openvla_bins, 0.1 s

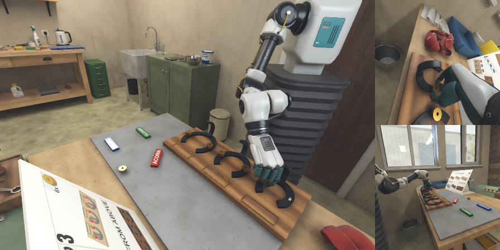R 228 160 537, -5 86 50, 29 49 -82, 17, tips 15 25 124, 15 69 125, 6 44 73, -10 40 66, -22 40 59. Base. Camera 447, 5 -87 -50

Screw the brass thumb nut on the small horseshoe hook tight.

128 128 128 128 128 128 43 128 128 128 128 128 128 128 127 128 128 128 128 128 128 128 128 128 128
